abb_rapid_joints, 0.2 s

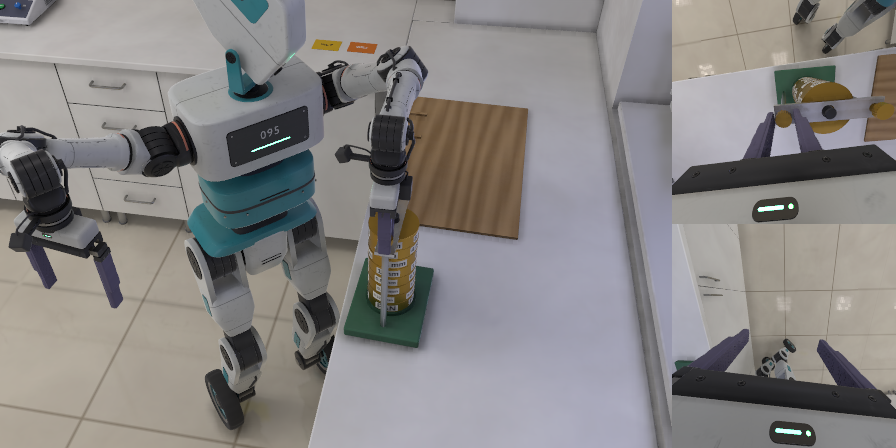R joints 158 59 -135 71 -67 115 -124, 398 -501 353, 0 0 -100, -79 -62 0, 128. L joints 125 4 -112 52 128 -98 91, 535 52 290, 0 0 -100, -74 67 0, 35. Torso joints 392. Base. Camera 1349 -536 1265, -63 37 -68, 52 85 -3
T_ROB_R: MoveAbsJ [157.6,59.4,-135.4,71.3,-67.1,114.8,-124.1], vmax, fine, tool0;
T_ROB_R: g_MoveTo 128.0;
T_ROB_L: MoveAbsJ [124.7,3.9,-112.4,51.8,128.4,-97.6,91.1], vmax, fine, tool0;
T_ROB_L: g_MoveTo 34.6;
Set_torso [391.7];
Set_base [0.0,0.0,0.0];

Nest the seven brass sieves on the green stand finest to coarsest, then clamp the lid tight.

T_ROB_R: MoveAbsJ [157.5,59.6,-135.4,71.6,-67.1,114.7,-124.0], vmax, fine, tool0;
T_ROB_L: MoveAbsJ [125.8,3.3,-115.8,51.4,131.8,-96.5,118.3], vmax, fine, tool0;
Set_torso [393.1];
